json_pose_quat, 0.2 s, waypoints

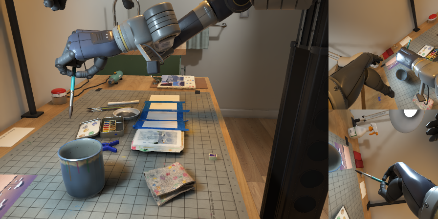R 494 131 224, 65 -30 -70, 68 65 35, 0, tips 18 36 106, 19 56 108, 6 44 68, -10 41 61, -21 40 55. L 391 233 374, 0 0 -100, -100 0 0, 96, tips 15 12 123, 21 -106 124, 4 -106 125, -13 -107 122, -28 -104 102. Camera 237 649 350, 8 -93 -36, -100 -9 0
{"right": {"position": [0.494, 0.131, 0.224], "rotation": [0.390, 0.421, 0.819, 0.016], "gripper": 0.000, "thumb": [0.018, 0.036, 0.106], "index": [0.019, 0.056, 0.108], "middle": [0.006, 0.044, 0.068], "ring": [-0.010, 0.041, 0.061], "little": [-0.021, 0.040, 0.055]}, "left": {"position": [0.391, 0.233, 0.374], "rotation": [0.002, 0.707, -0.707, -0.001], "gripper": 0.096, "thumb": [0.015, 0.012, 0.123], "index": [0.021, -0.106, 0.124], "middle": [0.004, -0.106, 0.125], "ring": [-0.013, -0.107, 0.122], "little": [-0.028, -0.104, 0.102]}}

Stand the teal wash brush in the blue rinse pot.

{"right": {"position": [0.490, 0.169, 0.233], "rotation": [0.387, 0.349, 0.853, 0.006], "thumb": [0.018, 0.038, 0.105], "index": [0.019, 0.054, 0.107], "ring": [-0.011, 0.042, 0.061]}}
